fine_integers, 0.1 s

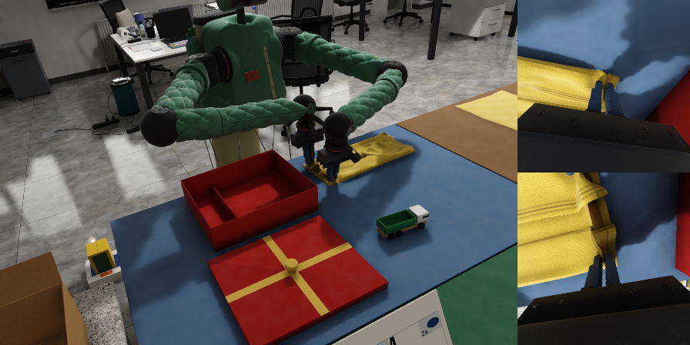R 596 -143 19, 14 -3 -99, -22 -97 0, 7. L 728 -168 20, -15 3 -99, -22 -97 0, 8. Camera 1487 -993 761, -70 48 -53, 62 78 -10
59581,-14276,1866,30962,-3505,2280,748,72816,-16811,1966,-30996,3499,2393,818

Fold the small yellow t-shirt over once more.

59749,-13724,3179,30786,-3463,2356,705,72998,-16247,3158,-31155,3535,2454,797
